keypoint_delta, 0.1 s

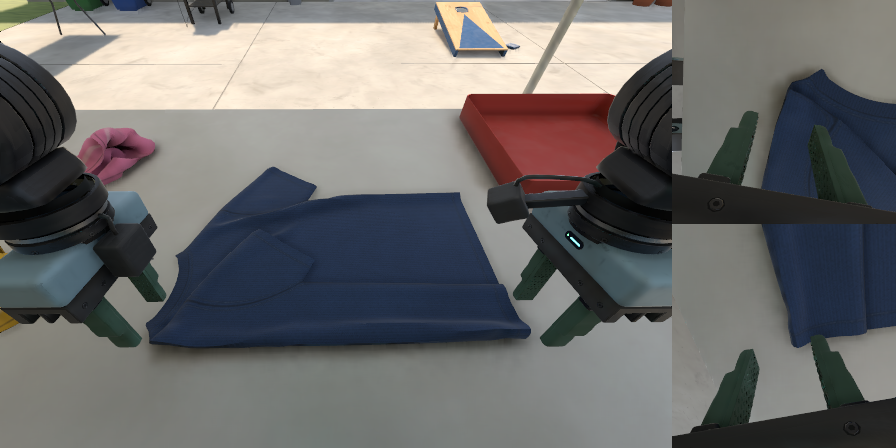R 222 283 113, 0 98 -18, -1 18 98, 44. L -211 282 111, 0 98 -19, -1 19 98, 43. Base. Head 0 50. Camera 362, 0 77 64, 100 0 0

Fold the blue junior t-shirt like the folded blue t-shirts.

R500487509500504505500500506 L500486509500501510500503501 B500500500
